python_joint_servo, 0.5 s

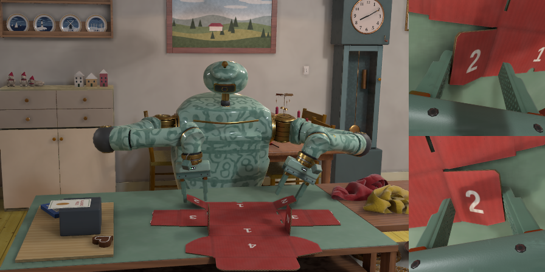R joints 108 46 -85 122 129 -109 117, 458 -148 31, 2 8 -100, -12 -99 -8, 57. L joints 98 50 -75 110 132 -95 80, 499 155 38, -5 -44 -89, -12 -89 45, 57. Torso joints 167. Base. Camera 2117 -384 545, -97 16 -18, 16 99 1
right.servo_j([1.877, 0.810, -1.476, 2.125, 2.247, -1.900, 2.046])
right.gripper.move(0.057)
left.servo_j([1.715, 0.875, -1.307, 1.922, 2.305, -1.657, 1.396])
left.gripper.move(0.057)
torso.move(0.167)
base.move(0.000, 0.000, 0.000)

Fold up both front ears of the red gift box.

right.servo_j([1.871, 0.803, -1.472, 2.120, 2.242, -1.892, 2.041])
right.gripper.move(0.056)
left.servo_j([1.708, 0.872, -1.303, 1.929, 2.300, -1.641, 1.394])
left.gripper.move(0.056)
